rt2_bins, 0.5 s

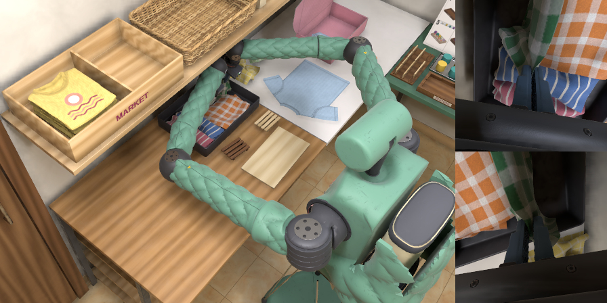R 918 -313 938, 26 2 -96, 96 9 26, 9. L 899 -176 939, 26 2 -96, -96 -9 -26, 3. Base. Camera -136 878 2474, 39 -46 -80, -73 -68 4

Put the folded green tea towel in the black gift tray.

0 106 125 107 128 128 128 243 105 124 108 128 128 128 255 128 128 128
